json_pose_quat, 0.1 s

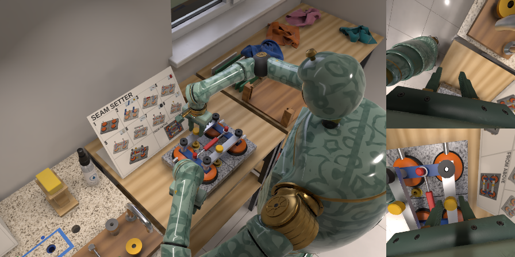R 477 -100 152, 0 0 -100, 99 -13 0, 38. L 345 200 141, 0 0 -100, 100 2 0, 41. Base. Camera 114 613 1123, 30 -57 -77, -87 -49 2
{"right": {"position": [0.477, -0.100, 0.152], "rotation": [0.000, 0.751, 0.660, -0.002], "gripper": 0.038}, "left": {"position": [0.345, 0.200, 0.141], "rotation": [0.000, -0.702, -0.713, -0.001], "gripper": 0.041}, "base": [0.000, 0.000, 0.000]}

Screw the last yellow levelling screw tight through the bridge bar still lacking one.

{"right": {"position": [0.477, -0.100, 0.151], "rotation": [0.000, 0.562, 0.827, -0.002]}}
